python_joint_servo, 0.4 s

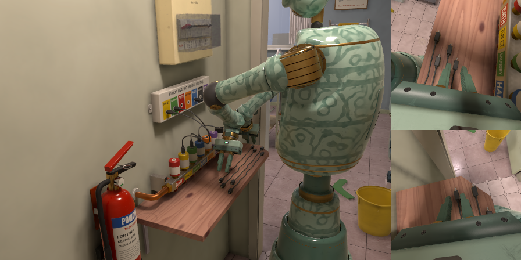R joints 57 40 -96 102 91 -131 29, 356 -300 48, -1 -59 -81, -100 1 0, 21. L joints 76 -7 -123 75 116 -113 37, 356 64 48, 0 59 -81, 100 0 0, 24. Torso joints 428. Base. Camera -127 1197 615, 45 -84 -31, -89 -46 -4
right.servo_j([0.999, 0.692, -1.676, 1.787, 1.587, -2.280, 0.513])
right.gripper.move(0.021)
left.servo_j([1.318, -0.122, -2.146, 1.303, 2.028, -1.980, 0.652])
left.gripper.move(0.024)
torso.move(0.428)
base.move(0.000, 0.000, 0.000)

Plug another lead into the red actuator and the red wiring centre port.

right.servo_j([0.957, 0.701, -1.667, 1.743, 1.499, -2.207, 0.439])
left.servo_j([1.279, -0.102, -2.157, 1.274, 1.969, -1.948, 0.628])
